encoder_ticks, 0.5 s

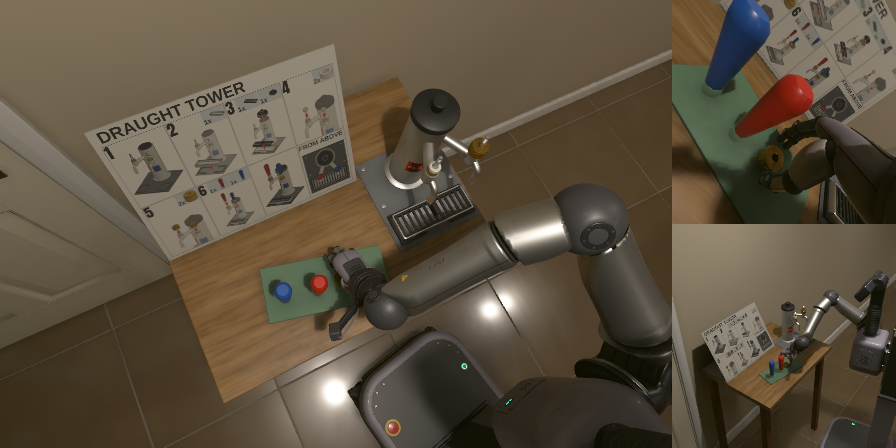R joints 127 -1 55 104 -97 -62 115, 464 101 833, 0 0 -100, 98 -18 0, 43, tips 12 11 104, 20 67 105, 5 68 106, -8 34 56. Torso joints 647. Base. Camera 371 255 1668, 21 -24 -95, -60 -80 7
3489,2032,2670,3228,942,1342,3358,43,12,11,104,20,67,105,5,68,106,-8,34,56,647,0,0,2048

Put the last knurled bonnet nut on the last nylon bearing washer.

3482,2027,2663,3230,929,1348,3374,24,13,21,105,20,57,105,5,57,105,-9,34,56,647,0,0,2048
